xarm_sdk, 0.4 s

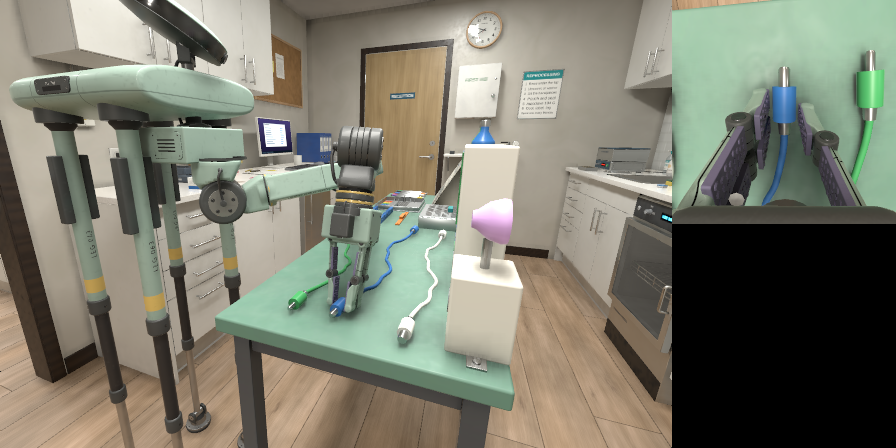R 628 -184 904, -2 -26 -97, -100 9 0, 25. Base. Camera 796 -627 1154, -37 89 -26, 93 38 0
arm.set_servo_cartesian([627.6, -183.6, 903.8, -179.8, -14.9, -95.1])
arm.set_gripper_position(177)
base.move(0.0, 0.0, 0.0)

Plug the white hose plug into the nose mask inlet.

arm.set_servo_cartesian([627.5, -183.6, 903.9, -179.8, -14.9, -95.1])
arm.set_gripper_position(3)
base.move(-0.2, -0.1, 0.0)
